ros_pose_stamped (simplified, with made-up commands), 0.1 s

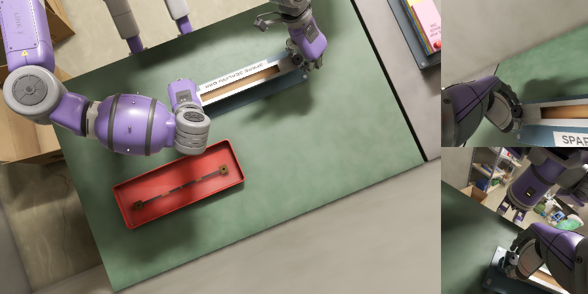R 440 -13 68, 0 1 -100, -99 15 0, 33, tips 15 23 124, 23 70 125, 6 70 125, -10 40 66. L 443 307 67, -1 -1 -100, -89 -46 1, 33, tips 15 -23 124, 24 -71 125, 6 -71 125, -10 -40 66. Base. Camera 649 -2 933, -8 4 -100, 38 92 1
right_pose: {position: {x: 0.4404, y: -0.0132, z: 0.0681}, orientation: {x: -0.653, y: 0.757, z: 0.005, w: 0.003}}
right_gripper: {position: 0.0325}
right_thumb: {thumb_x: 0.0150, thumb_y: 0.0229, thumb_z: 0.1245}
right_index: {index_x: 0.0233, index_y: 0.0704, index_z: 0.1251}
right_middle: {middle_x: 0.0059, middle_y: 0.0705, middle_z: 0.1250}
right_ring: {ring_x: -0.0101, ring_y: 0.0402, ring_z: 0.0659}
left_pose: {position: {x: 0.4427, y: 0.3068, z: 0.0673}, orientation: {x: 0.853, y: -0.522, z: 0.000, w: 0.007}}
left_gripper: {position: 0.0327}
left_thumb: {thumb_x: 0.0152, thumb_y: -0.0231, thumb_z: 0.1245}
left_index: {index_x: 0.0235, index_y: -0.0708, index_z: 0.1252}
left_middle: {middle_x: 0.0064, middle_y: -0.0709, middle_z: 0.1250}
left_ring: {ring_x: -0.0099, ring_y: -0.0399, ring_z: 0.0664}
base: {forward: 0.0000, left: 0.0000, turn_left: 0.000}

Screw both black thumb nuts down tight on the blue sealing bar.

right_pose: {position: {x: 0.4409, y: -0.0147, z: 0.0671}, orientation: {x: -0.819, y: 0.573, z: 0.000, w: 0.000}}
right_gripper: {position: 0.0214}
right_thumb: {thumb_x: 0.0150, thumb_y: 0.0277, thumb_z: 0.1244}
right_index: {index_x: 0.0233, index_y: 0.0615, index_z: 0.1251}
right_middle: {middle_x: 0.0059, middle_y: 0.0665, middle_z: 0.1250}
right_ring: {ring_x: -0.0101, ring_y: 0.0406, ring_z: 0.0653}
left_pose: {position: {x: 0.4431, y: 0.3079, z: 0.0683}, orientation: {x: 0.957, y: -0.291, z: -0.003, w: 0.003}}
left_gripper: {position: 0.0195}
left_thumb: {thumb_x: 0.0152, thumb_y: -0.0278, thumb_z: 0.1245}
left_index: {index_x: 0.0235, index_y: -0.0608, index_z: 0.1252}
left_middle: {middle_x: 0.0064, middle_y: -0.0608, middle_z: 0.1250}
left_ring: {ring_x: -0.0099, ring_y: -0.0399, ring_z: 0.0656}
base: {forward: -0.0001, left: 0.0001, turn_left: 0.000}
